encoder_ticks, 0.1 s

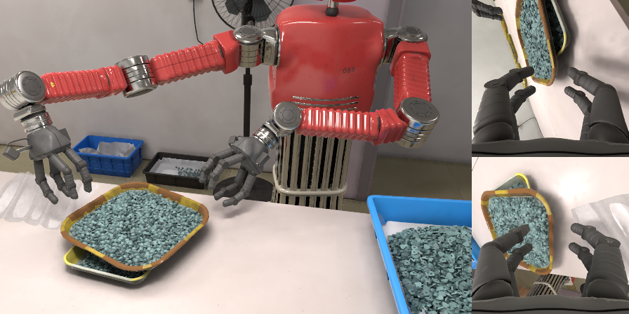R joints 79 65 -40 42 -91 97 -82, 569 -654 88, 29 36 -89, -47 -75 -46, 65, tips 18 -41 147, 18 40 147, -18 40 147, -18 -41 147. L joints 83 -9 -84 83 -150 50 -135, 547 -332 77, 50 -69 -52, -25 46 -85, 51, tips 19 33 147, 18 -34 147, -18 -33 146, -18 33 147. Torso joints 268. Camera 1360 -308 609, -88 2 -48, 2 100 1
2949,2788,1591,2529,1009,3147,1112,65,18,-41,147,18,40,147,-18,40,147,-18,-41,147,2988,1946,1088,2990,343,2621,513,51,19,33,147,18,-34,147,-18,-33,146,-18,33,147,268

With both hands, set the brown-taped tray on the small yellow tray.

3002,2788,1583,2498,986,3185,1096,66,18,-41,147,18,41,147,-18,41,147,-18,-41,147,3013,1983,1104,3075,362,2673,529,51,19,34,146,18,-34,147,-18,-34,146,-18,34,146,268
